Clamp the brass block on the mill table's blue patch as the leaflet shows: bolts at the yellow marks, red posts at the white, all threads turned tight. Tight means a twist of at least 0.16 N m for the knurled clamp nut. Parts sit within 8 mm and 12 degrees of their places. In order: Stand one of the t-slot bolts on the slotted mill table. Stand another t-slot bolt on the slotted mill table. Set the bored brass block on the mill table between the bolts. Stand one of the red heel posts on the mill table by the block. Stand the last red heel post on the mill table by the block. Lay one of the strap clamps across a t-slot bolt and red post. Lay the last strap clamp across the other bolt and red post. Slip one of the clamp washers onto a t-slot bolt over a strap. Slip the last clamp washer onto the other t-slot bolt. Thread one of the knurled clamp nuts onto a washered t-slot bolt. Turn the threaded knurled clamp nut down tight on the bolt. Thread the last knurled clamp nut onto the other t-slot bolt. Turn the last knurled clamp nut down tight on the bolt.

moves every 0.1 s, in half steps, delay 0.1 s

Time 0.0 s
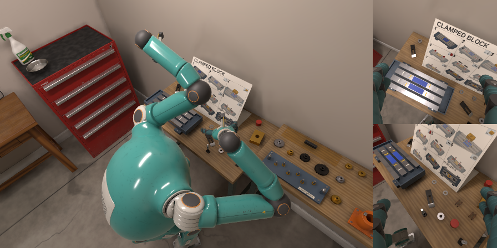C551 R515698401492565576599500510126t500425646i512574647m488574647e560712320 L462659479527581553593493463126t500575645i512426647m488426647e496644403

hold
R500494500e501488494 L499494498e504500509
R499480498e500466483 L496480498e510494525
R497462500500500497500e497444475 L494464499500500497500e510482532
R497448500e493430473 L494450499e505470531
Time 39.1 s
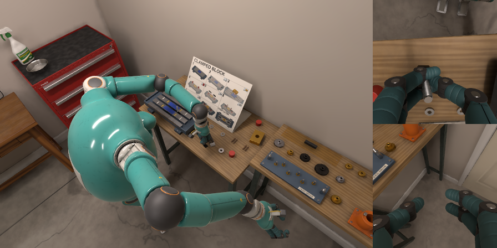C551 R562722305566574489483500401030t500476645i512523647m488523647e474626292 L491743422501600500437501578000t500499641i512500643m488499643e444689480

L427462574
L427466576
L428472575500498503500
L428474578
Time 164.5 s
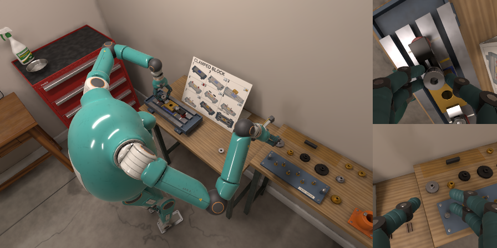C551 R570708394560572534549500413042t500470645i512529646m488529647e504711324 L438734496500600500588500547030t500524646i512477647m488477647e372668529

L498500501500386500500t500501500i500499500
L500500500500388500500
L500500500500388500500t500501500
L498500501500388500500e497496500
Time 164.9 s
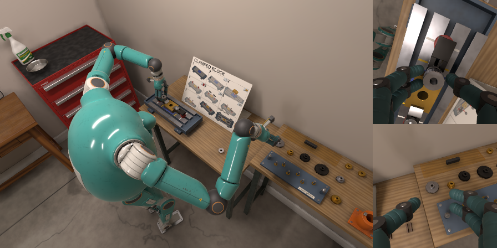C551 R570708394560572534549500413042t500470645i512529646m488529647e504711324 L438734496500600499524500597032t500525646i512476647m488476647e371669529

L498500501500386500500
L500500500500388500500
L499502498500388500500
L499500498500388500500
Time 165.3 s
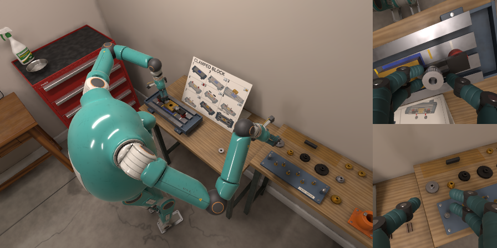C551 R570708394560572534549500413042t500470645i512529646m488529647e504711324 L438734496500600499445501583032t500525646i512476647m488476647e371669529

L499500498500388500500
L499500498500388500500e500496500
L499500498500388500500
L499498498500386500500
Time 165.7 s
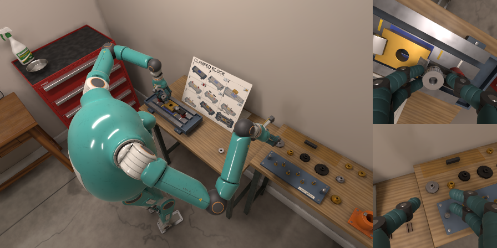C551 R570708394560572534549500413042t500470645i512529646m488529647e504711324 L437734496501600500401501516032t500525646i512476647m488476647e371669529

L499500498500386500500
L500500500500388500500
L502500499500390500500
L502500499500388500500e503498500
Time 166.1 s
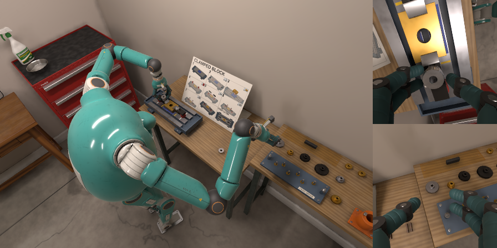C551 R570708394560572534549500413042t500470645i512529646m488529647e504711324 L438734495500600500422500437032t500525646i512476647m488476647e371670529

L502500499500388500500
L502500499500388500500
L500500500500386500500
L500500500500386500500
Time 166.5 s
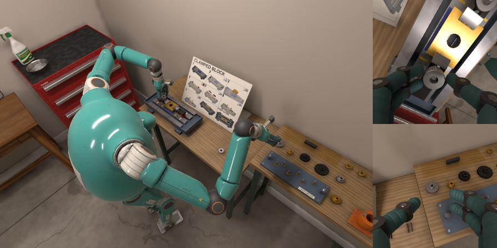C551 R570708394560572534549500413042t500470645i512529646m488529647e504711324 L438734495500600500494500400032t500525646i512476647m488476647e371671529

L503500500500388500500e504498499
L503500500500388500500
L503500500500412500500t500495500i500505500m500506500
L500500500500456500500
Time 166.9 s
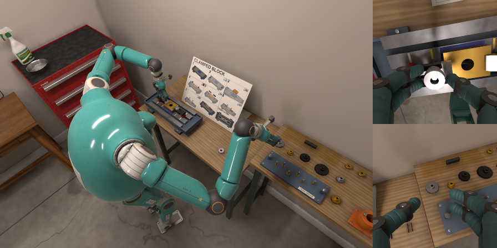C551 R570708394560572534549500413042t500470645i512529646m488529647e504711324 L438734495500600499564499424030t500524646i512477647m488477647e371671529

Lt500495500i500505500m500506500
Lt500499500i500505500m500506500
L500500500500500500500t500496499i500503499m500504499
Lt500490496i500506497m500507497
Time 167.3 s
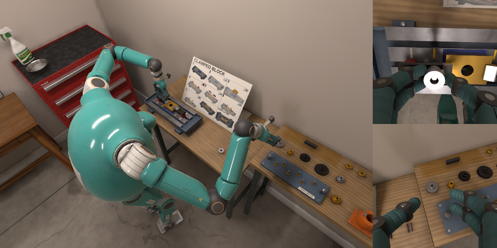C551 R570708394560572534549500413042t500470645i512529646m488529647e504711324 L438734495500600500569499427024t500522646i512481647m488481648e371671529

Lt500483493i500510496m500511495
L500500500500526500500t500475488i500517493m500518492
L499500498500570500500t500468482i500524489m500525488
L499500498500600500500t500468483i500525489
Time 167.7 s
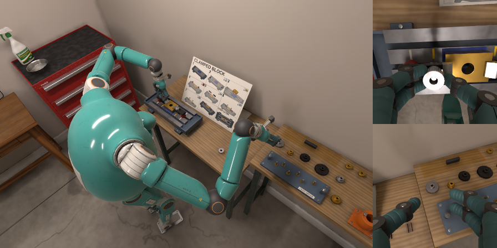C551 R570708394560572534549500413042t500470645i512529646m488529647e504711324 L438734495500600500550500413020t500519644i512481646m488482646e371671529

L499500498500610500500i500526488m500526488
L497498500500612500500
L498498501500612500500e497492500
L498500501500612500500
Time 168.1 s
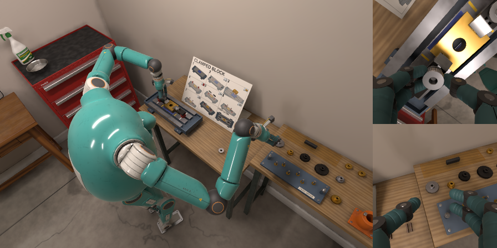C551 R570708394560572534549500413042t500470645i512529646m488529647e504711324 L438734495500600500471500404019t500518644i512482646m488482646e371670529

L498500501500612500500
L498500501498614501500
L498500501498614501500
L498500501500614500500
